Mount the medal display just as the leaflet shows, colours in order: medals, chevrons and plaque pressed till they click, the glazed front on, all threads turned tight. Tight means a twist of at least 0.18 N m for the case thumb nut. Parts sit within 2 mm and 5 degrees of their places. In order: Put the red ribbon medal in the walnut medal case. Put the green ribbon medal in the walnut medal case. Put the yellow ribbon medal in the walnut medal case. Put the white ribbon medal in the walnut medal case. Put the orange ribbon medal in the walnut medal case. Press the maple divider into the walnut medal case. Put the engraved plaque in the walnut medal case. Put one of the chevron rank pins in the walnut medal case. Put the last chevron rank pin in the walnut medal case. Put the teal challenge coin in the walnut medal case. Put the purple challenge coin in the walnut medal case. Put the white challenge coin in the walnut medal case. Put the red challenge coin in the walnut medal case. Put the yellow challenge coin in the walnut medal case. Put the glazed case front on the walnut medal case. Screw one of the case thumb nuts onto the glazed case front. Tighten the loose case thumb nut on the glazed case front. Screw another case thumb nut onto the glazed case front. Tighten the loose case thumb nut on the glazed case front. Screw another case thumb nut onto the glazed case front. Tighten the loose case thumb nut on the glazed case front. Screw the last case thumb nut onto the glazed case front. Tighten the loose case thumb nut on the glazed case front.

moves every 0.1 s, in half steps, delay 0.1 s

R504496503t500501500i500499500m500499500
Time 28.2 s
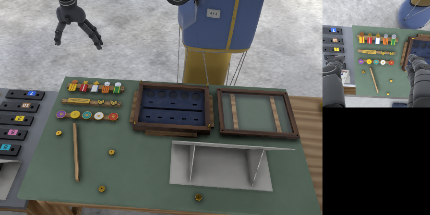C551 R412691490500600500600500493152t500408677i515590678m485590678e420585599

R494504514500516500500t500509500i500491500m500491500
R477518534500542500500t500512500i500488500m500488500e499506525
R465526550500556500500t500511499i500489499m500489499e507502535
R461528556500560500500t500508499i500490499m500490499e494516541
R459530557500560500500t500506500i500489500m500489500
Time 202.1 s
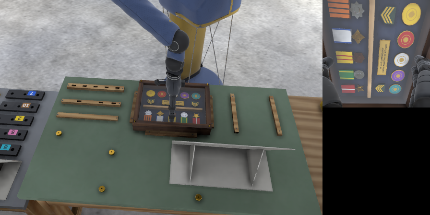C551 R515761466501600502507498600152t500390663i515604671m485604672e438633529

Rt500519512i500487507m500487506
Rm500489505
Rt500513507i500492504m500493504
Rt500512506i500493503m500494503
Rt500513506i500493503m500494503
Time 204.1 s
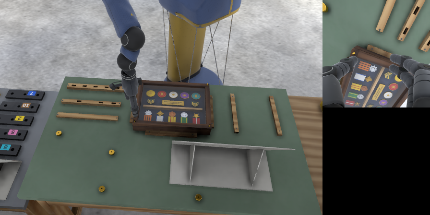C551 R465748452501600502472498596075t500443677i515540669m485543674e433617546

R397498474498480501500t500511492i500490496m500490492
R397498474498480501500t500512487m500490498
R399496473496478502500t500512484i500495499m500494499
R397496474497478504500t500511489m500496500
R397496474499478503500t500509495m500498500
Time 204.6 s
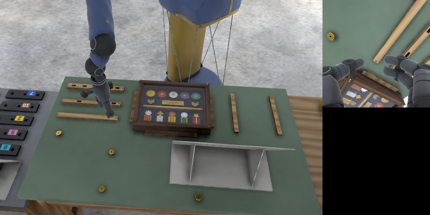C551 R436748444501600501453499588042t500462664i515526660m485526660e435615546

R397496474498478501500t500507499
R397496474498478501500t500505500
R397498474498478501500t500504500
R397500474496478502500
R400512477496478502500
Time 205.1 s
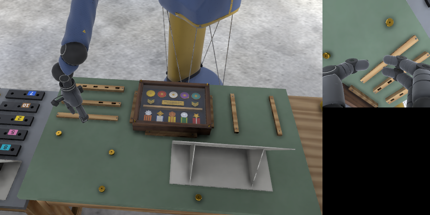C551 R407748436500600501435499576029t500473659i515525660m485524660e439618537

R409532479498480501500
R426552484498480501500
R453562492496478502500
R478558500496482502500
R496540505
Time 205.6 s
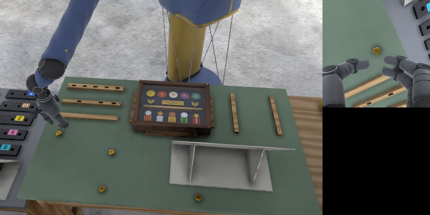C551 R385758429501600501420500560028t500474659i515525660m485524660e441633526

R502522504498498501500
hold
hold
hold
R503498505
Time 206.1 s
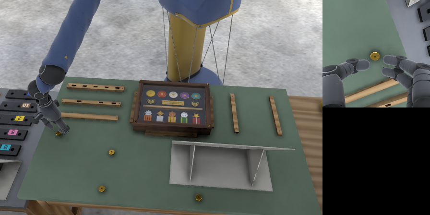C551 R384765429500600500418500557028t500474659i515525660m485524660e440637525

R503502501
R502514495
R500524491
R499528494
R499524498
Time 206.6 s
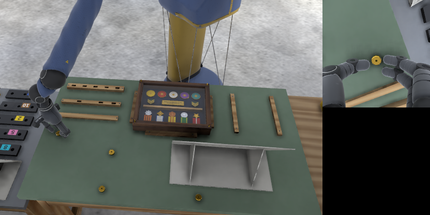C551 R384770427500600500418500557028t500474659i515525660m485524660e441640523

R502518504
R503510505e499534489
Re498530492
hold
hold
